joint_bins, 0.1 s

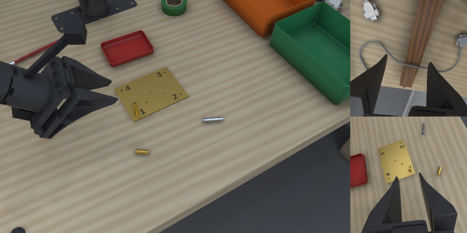R joints -39 34 87 85 52 51, 379 -388 94, 12 69 -72, 99 -16 1, 38. L joints 1 29 73 83 91 3, 399 297 107, -6 2 -100, -3 100 2, 75. Camera 729 -460 515, -49 28 -83, 50 87 -1

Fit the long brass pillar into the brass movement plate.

128 128 127 129 128 128 128 128 128 128 128 128 128 255
